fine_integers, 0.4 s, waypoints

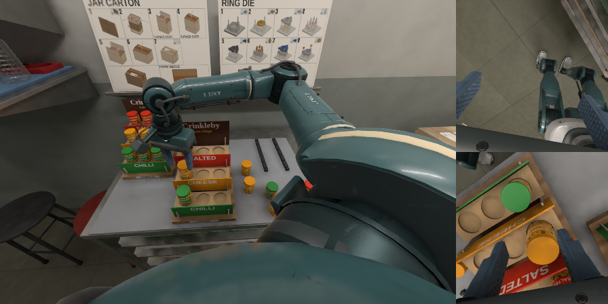R 420 -169 215, 0 0 -100, 85 52 0, 56. L 296 294 394, 0 0 -100, 0 -100 0, 110. Base. Head -43 42. Camera 90 -57 553, 54 -51 -68, -69 -73 0
42023,-16940,21532,15358,27368,2,5578,29563,29372,39354,31413,9,5,11000,0,0,0,-7576,7412

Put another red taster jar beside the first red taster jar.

40391,-15609,21936,15373,27386,-19,5578,29571,29374,39352,31414,9,5,11000,9,4,1,-7567,7410
